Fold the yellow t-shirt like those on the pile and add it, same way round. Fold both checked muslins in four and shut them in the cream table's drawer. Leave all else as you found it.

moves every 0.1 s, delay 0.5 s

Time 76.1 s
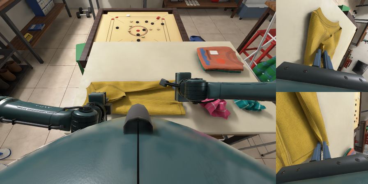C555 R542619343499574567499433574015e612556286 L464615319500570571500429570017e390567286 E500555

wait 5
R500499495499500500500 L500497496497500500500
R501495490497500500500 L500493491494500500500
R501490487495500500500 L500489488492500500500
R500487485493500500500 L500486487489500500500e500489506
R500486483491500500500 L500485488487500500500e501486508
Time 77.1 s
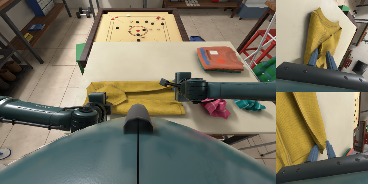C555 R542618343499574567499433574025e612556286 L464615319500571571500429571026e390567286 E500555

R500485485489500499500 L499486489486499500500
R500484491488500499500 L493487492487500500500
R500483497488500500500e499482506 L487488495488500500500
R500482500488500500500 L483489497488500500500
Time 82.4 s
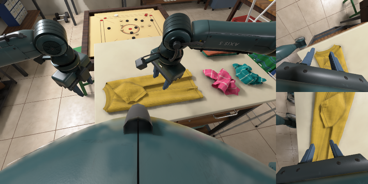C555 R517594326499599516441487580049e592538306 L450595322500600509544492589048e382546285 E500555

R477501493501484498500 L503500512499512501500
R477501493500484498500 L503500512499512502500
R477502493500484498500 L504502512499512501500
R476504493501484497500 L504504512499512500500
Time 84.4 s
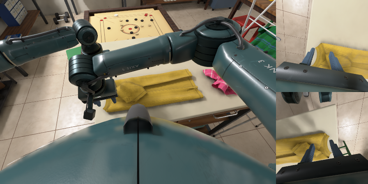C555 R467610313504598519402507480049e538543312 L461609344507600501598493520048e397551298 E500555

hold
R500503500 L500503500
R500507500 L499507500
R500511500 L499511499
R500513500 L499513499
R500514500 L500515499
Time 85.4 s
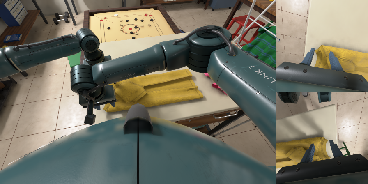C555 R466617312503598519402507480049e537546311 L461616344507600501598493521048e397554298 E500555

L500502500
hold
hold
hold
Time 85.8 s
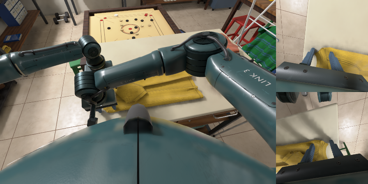C555 R466621313503598519402507480049e537549311 L460621344507600502598493520048e398556297 E500555

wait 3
R500502500 L499502500
R500503500 L499503500
hold
hold
R500503500499500501495 L500503500500500500495
hold
R500503500500500500500 L499503500499500501495
R500503499500500500495
L499503499500500501495
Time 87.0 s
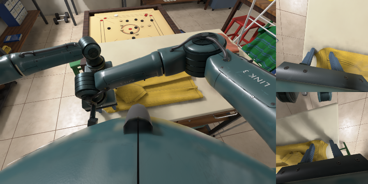C555 R466621313503598519402507480049e536549311 L460621344507600502598493520048e398557297 E500555

R499503500499500501495
L498504500499500501495
R500503500500500501495
L498503499499500501495
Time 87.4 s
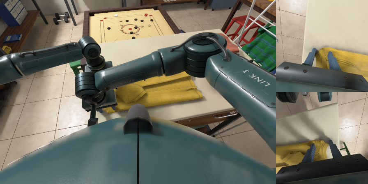C555 R467621313504598519402508480040e536549311 L461621344507600502598492520040e398557297 E500555

R499503500500500500495
L498504500500500501495
R499503500499500501495
R500503500 L498504500499500501495
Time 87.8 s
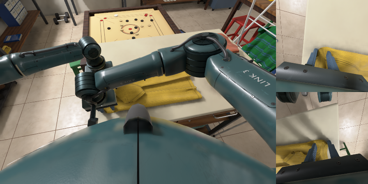C555 R466621313503598519402507480031e537549311 L461621344507600502598492520031e398557298 E500555

R500503500500500500495
R500503500500500500500 L498504500499500500495
R499504500499500501495
L498504499500499501496
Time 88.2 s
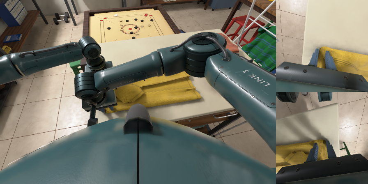C555 R466621313503598519402507480022e536549311 L461621344507600502598492520022e398557297 E500555

R500504500500500500496
R500504500500500500500 L499504500499500501497
R499504500500500500497
L499504500499500501497
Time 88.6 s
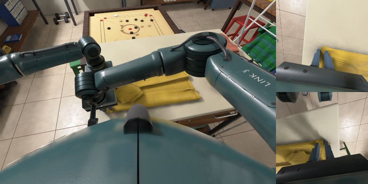C555 R466621313503598519402507480014e537549311 L461621344508600502598492520014e398557297 E500555

R500504499499500501497
L498505499500500500500
R499504500
L498505500499500501497
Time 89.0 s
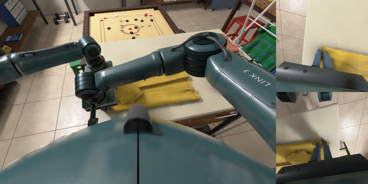C555 R466621313504598519402508480008e536549311 L461621344507600502598493520010e398557298 E500555

L499505500499500501500
hold
hold
hold
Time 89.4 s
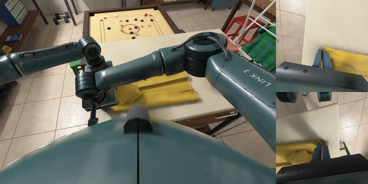C555 R466621313503598519402507480004e537549311 L461621344508600502598492520007e397557297 E500555

R501497500500500500490 L499498500500500500490
R502490500 L500490500
R503481500 L502480501
R505474500 L504473501500500501500
R506473500499500502500 L506472501499500502500e505484508
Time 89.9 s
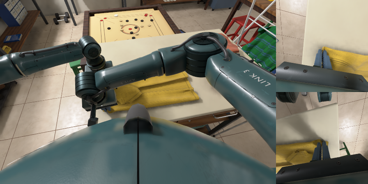C555 R466621313503598519402507480004e537549311 L461621344507600502598493520004e398557298 E500555

R508474501499500504500 L509473502499500504500
R510474502499500505500 L510473503499500505500
R511474502499500505500 L511474502499500506500
R513476503498500505500 L512476503499500506500
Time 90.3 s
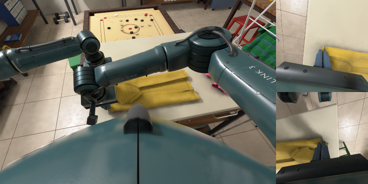C555 R468613313503598519402507480004e539544312 L461613344507600502598493520003e398553298 E500555

R515478503498500505500 L515477504499500506500
R517479503499500505500 L517478504499500505500
R517479503499500505500 L518479504499500505500
R519481504499500505500 L519481504499500506500
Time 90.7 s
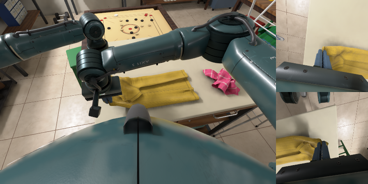C555 R472602313495598518402499480004e548539314 L466601345499600500598501520003e403547303 E500555

R521483505498500505500 L521484504499500506500
R522484505498500506500 L522484505499500505500e531479510
R522485504499500506500e519500496 L522484505499500505500e531476507
R523487504499500505500e532500491 L523486505499500505500e532482505
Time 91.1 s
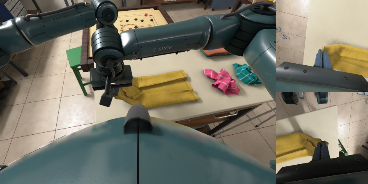C555 R479592315487598516403491480004e560535314 L473591346491600498597509520003e414542309 E500555

R525489505499500505500 L524489505500500505500e535483504
R526490506498500506500 L525490505500500506500e538484502
R525491505498500506500 L526491505499500505500e540489500
R526494505499500505500 L526493506499500505500
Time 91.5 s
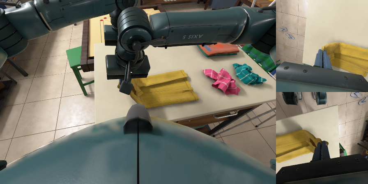C555 R488584317479597514404482480004e575534312 L482584348483598496596518520003e427534313 E500555

R526495506499499505500 L526495506500500505500
R526496506499500505500 L527497506500501505500
R525498505499500505500 L526498506499501505500
R521499504499500504500 L520498504499500504500
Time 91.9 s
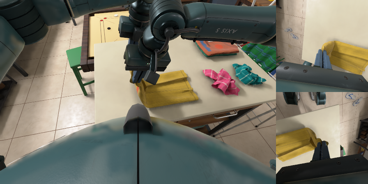C555 R500580319471595512406473481003e590535307 L494579350475597495594526520003e444528314 E500555

R514499503499500502500 L513499503500500503500
R506499501 L506500502
hold
hold
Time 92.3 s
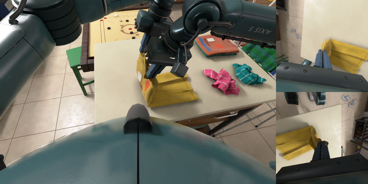C555 R511578322463592511408466481003e604537298 L506577353467594493592534519003e465527310 E500555

R500500500500500501500
hold
hold
hold
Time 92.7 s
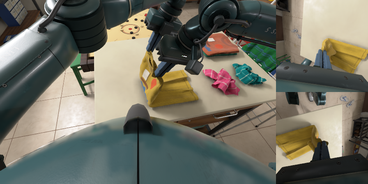C555 R515578322462592510409464481003e607537295 L509577354465593493591536519003e472528307 E500555

R499500500 L499500500
R497500500 L497500500500499500500 B501499499
R495500499500499500500 L495500499 B501497497
R494501499 L493500499 B501496496
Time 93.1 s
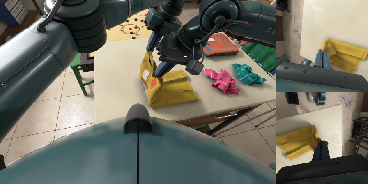C555 R515578322461592510409463481003e608538295 L509577354465593493591536519003e472528307 E500555

R492500498500499500500 L491499498500499501500 B502495495
R489500498500499500500 L488499498 B502494494
R488500498500498500500 L486500498499498500500 B503493492
R486500497 L484500497 B503492491
R484500497500498501500 L481501497500498500500 B504491490
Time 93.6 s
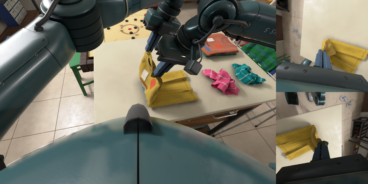C555 R514578322461592510409464480003e606538296 L507577353465593493591536520003e469528309 E500555

R482500497500497500500 L479501496500497500500e473495505 B504489489
R481500496499497500500 L479500496500497500500e474496504 B504488488
R480500495 L477499495500498501500e473498503 B504488488
R478500495500497501500 L475499494500497501500 B505488487
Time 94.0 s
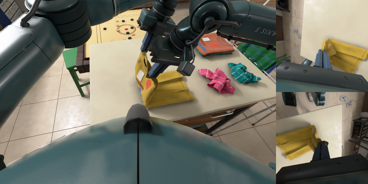C555 R509578321461592509409464478003e602538299 L502577352465593492591536522003e461528312 E500555

R476499494500496500500 L473500494500497500500 B505487486
R477500494500497500500 L474500494499497500500 B505486485
R476500493500497500500e478495510 L472500492499497500500 B505485484
R476500493500497501500 L472500492500497500500 B506485484
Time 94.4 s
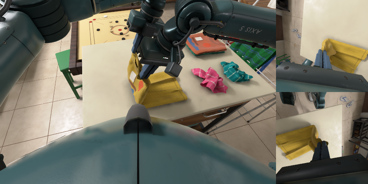C555 R501578320461592507410464475003e595537304 L493577351465593491590536525003e449526314 E500555

R475500493500497501500 L471500492500497500500 B506485484
R475500492500497500500 L471500492500496501500 B506485484
R475500491500497500500 L471500491500496501500 B505485484
R474500491500496500500 L471500490499497500500 B505484484
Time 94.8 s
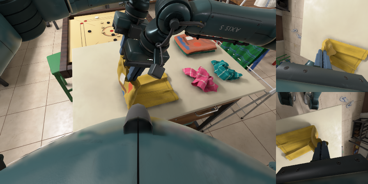C555 R490578317461592505411464471003e586536309 L481577348466593489589536529003e436526314 E500555

R475500491500496500500 L472500490499497500500e473497491 B506484484
R476499491500497500500 L473500490500497500500 B506485484
R476500491500497501500 L473499490500497500500 B505486484
R476500491500497501500 L473499489500497500500 B505486485
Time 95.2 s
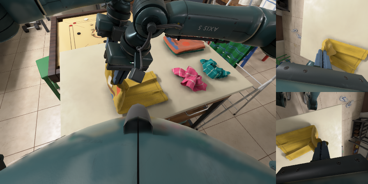C555 R479578314460592504413464467003e575536312 L468577344466593488587536534003e422527312 E500555

R478500491500497500500 L475500490500497500500 B505486485
R480500491500497500500 L476500491500497501500 B505487486
R480499491500497500500 L477500490500497501500 B505487487
R481499491500497500500 L479500491500497500500 B505488488
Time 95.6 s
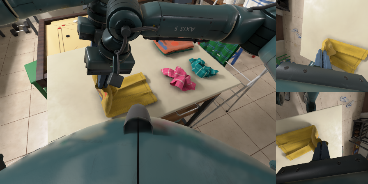C555 R468578310460592501415464463003e564535314 L455577339467593486585536538003e410526307 E500555

R483500492 L481500492 B504489489
R485500493500498501500 L482500492499498500500 B503490489
R486500493500498501500 L484499492 B503491490
R488500494500498500500 L487499493500498500500 B503492492
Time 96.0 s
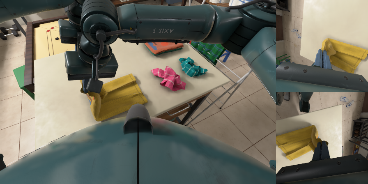C555 R458578306460592500417464459003e554535315 L444577334467593484583536542003e400527302 E500555

R490500495 L488500495 B503494493
R491500495500499500500 L489500495500499500500 B502495494
R493500496 L492500496500499501500 B502496495
R496500498499499501500 L495500497e496497496 B501497497
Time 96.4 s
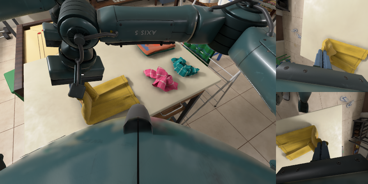C555 R451578303460592499418464456003e547535314 L436577331468593483582536544003e392528297 E500555

R497500499 L497500499e497497497 B501498498
R498500499500500500500 Le499498499
hold
hold
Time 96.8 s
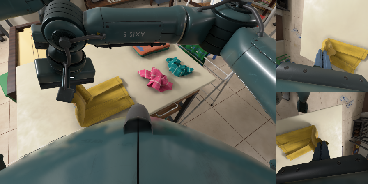C555 R446578300460592498419464454003e542535313 L431577328469593482581536546003e388528293 E500555

L500500500
hold
hold
R505501503499500501500 L505501503499500501500
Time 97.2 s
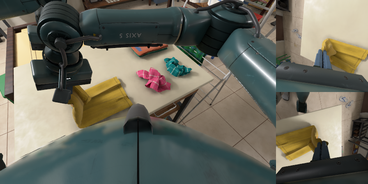C555 R445578300460592497419463454003e541535313 L430577328468593482581537546003e387527292 E500555

R511502505499500502500 L511502506499500502500e512493510
R517503508498500503500 L516503509498500503500e518489514
R520503510497500503500 L519503511498500504500e525489518
R521503511497500504500 L521504511498500504500e526489517
R521504511498500504500 L521505512498500504500e528488516
R520507510498500504500 L520507511498500504500e529490515
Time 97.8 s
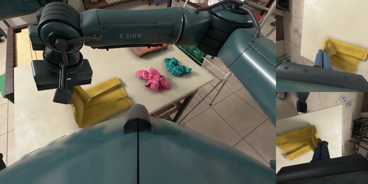C555 R447578301459591497420462454003e544536314 L431577329467593481580538546003e390526295 E500555

R519509510497500504500 L519509511498501504500e530492514
R519511511497500504500 L519510511498501504500e530493512
R519511511498500504500 L519510511498500504500e533495512
R518512510498500504500 L517512510498500504500e531498510
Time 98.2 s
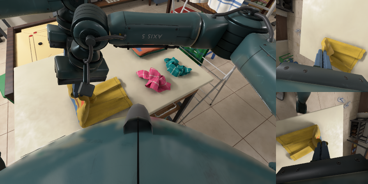C555 R456580305454589494422457456003e556540314 L440579333462590478578544545003e402521302 E500555

R516514509497500505500 L516514509498500504500e530505510
R516515509497500505500 L516515509498500504500e530511510
R515516509497500504500 L515516509498500505500
R514517508497500504500 L514517508498500505500
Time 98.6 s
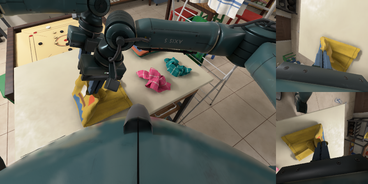C555 R464584310449585491425450457003e568546313 L448583338456586475575550543003e416518308 E500555

R513519507498500504500 L513519507498501504500
R512519507498500504500 L512520507499501503500
R511520506498500503500 L510521506499500503500
R509522505499500502500 L508522505499500503500
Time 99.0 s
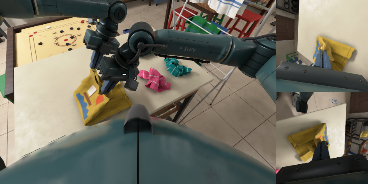C555 R472590314443581488428443459003e578553309 L456589342451582472572557541003e429522312 E500555

R507523504499500502500 L507522504499500502500
R505524503 L506523503
R504523503 L504524503
R503518502 L503519502
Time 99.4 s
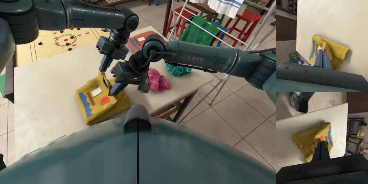C555 R477599317438577485432438462003e584560305 L461598346446579470568562539003e440531314 E500555

R502513501 L502513501
R501507501
L500502500
hold
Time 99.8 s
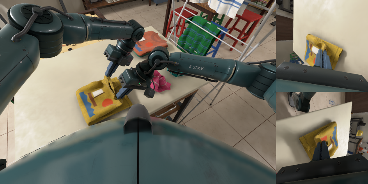C555 R480609319436576484433436462003e585565302 L464608347444577468566564538003e447540314 E500555

hold
hold
hold
hold
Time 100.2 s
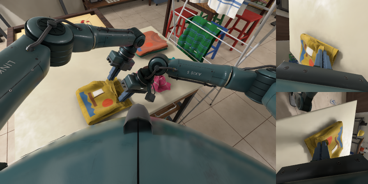C555 R481614320437576484433436462003e585567301 L465613348444577468567564538003e449542314 E500555

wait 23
R501499500500500500530 L500499501500500500531
L501498501
R502498501 L502498501
R502497501 L502497501e505498501
R502496501 L502497501e504496500
R501497501 L502497501
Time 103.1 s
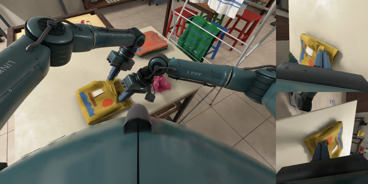C555 R481614320437576484433436462009e585567301 L465613348444577468567564538008e449542314 E500555

R501498501 L502498500
R501498501 L501498500
hold
hold
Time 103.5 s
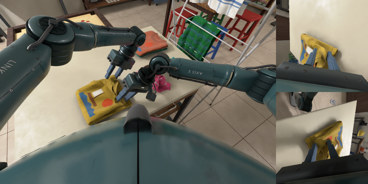C555 R482613320437576484433436462033e586566301 L466612348444577468567564538034e450541314 E500555

hold
hold
R504499503 L504499503500500499500
R509498505501500499500 L509498505501500498500
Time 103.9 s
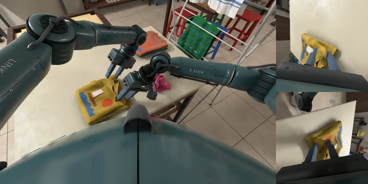C555 R482612320437576484433436462033e587566301 L466611348444577468567564538034e451541313 E500555

R514498508501500498500 L514497507502500497500
R517497509501500497500 L516496509503500495500
R516493509503500495500 L515494509504500493500
R513490508504500493500 L512490507505500490500
R512488507504500492500 L510488506506500489500
R512488506504500492500 L508487506507500489500
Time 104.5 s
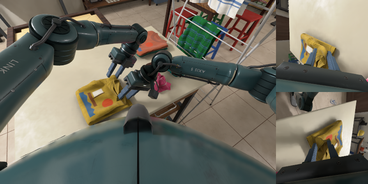C555 R485611322437576485433437462033e589564301 L469610350446578469568562539034e454541313 E500555

R510488505504500493500 L501486504506500491500
R507488504503499494500 L493486502504500492500e472480500
R505488503502499494500 L490485501504500492500e470481499
R505488502502500494500 L489484500504500492500e469484498
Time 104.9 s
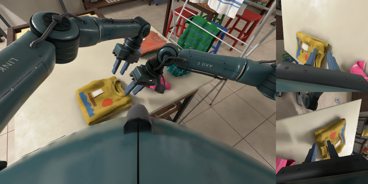C555 R492608326444582488427445459033e591559302 L475607353456586475575551543034e450537314 E500555

R505488502503500494500 L489485500504500493500
R505487503503500494500 L489485501504500493500
R506487503502499494500 L489485501504500493500
R506488503502499494500 L488485501503500493500
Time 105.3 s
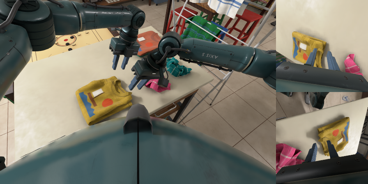C555 R496602328453588492423455456033e591553304 L475600355469593482581536546034e438529314 E500555

R505488503502500494500 L489484500503500493500
R505488503502500495500 L489485500504500493500
R504490502502500496500 L491488501503500494500
R503494501501500497500 L494492501502500496500
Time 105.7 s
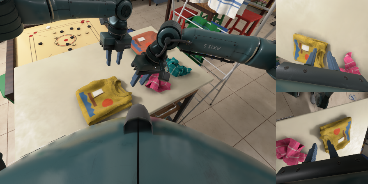C555 R498597329461592496419464454033e589548306 L470593355479597489585523548034e425523312 E500555

R501498501 L498496500
hold
hold
hold
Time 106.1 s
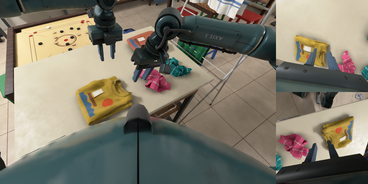C555 R500591330469595499416472453033e588543307 L465587355490599495586511549034e415521308 E500555

R508499498500501499500 L496503493500500499518
R516497496500503498500 L491505486501500498500
R523496495499505497500 L487507479501500498500e476497488
R528496494498506496500 L485508474502499497500
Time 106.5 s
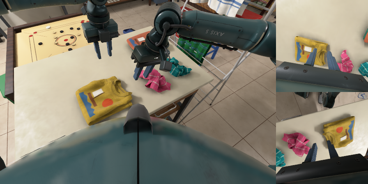C555 R501590331471596499416474453033e588542307 L464585355492600496587509549034e413520308 E500555

R531495494498506496500 L484509472502499497500
R531495493499507496500e523491486 L483509471501500497500
R531496493498507496500 L484510472501500497500
R531496493498506496500 L484510472502500496500
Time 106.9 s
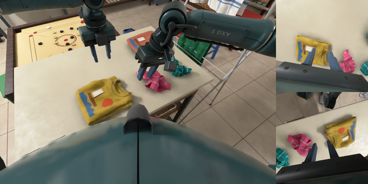C555 R507589329473596500413476457033e593541305 L460587350495600497587506549052e406520304 E500555

R531496494498506496500 L483510472502500496500
R531495494498507495500 L484509472501500497500
R532495494499508495500 L488510476501500498500
R534496495499509494500 L491513480501500498500
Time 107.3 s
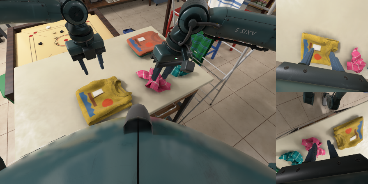C555 R521587326479598500408480467033e602538299 L453591337500600500587500550052e393521296 E500555

R535497495499510494500 L493514483501500498500e490505487
R536497495499510493500 L493515484500500498500
R536496496499510493500 L494514485501500498500
R536496496500511493500e515494480 L494515485501500498500
